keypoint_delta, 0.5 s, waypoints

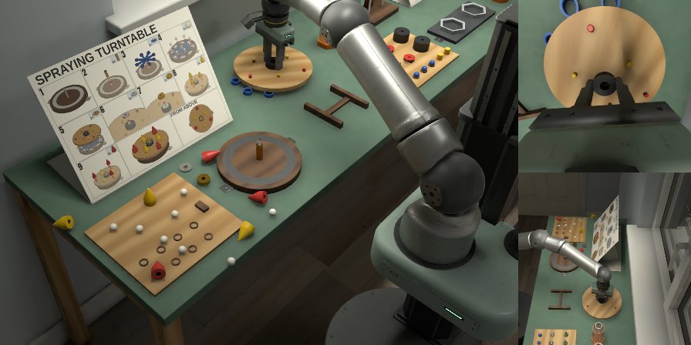R 45 942 1424, -2 100 -1, -60 0 80, 40. Camera 978, 0 69 72, 100 -1 0

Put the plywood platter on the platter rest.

R522470477494500507507500492
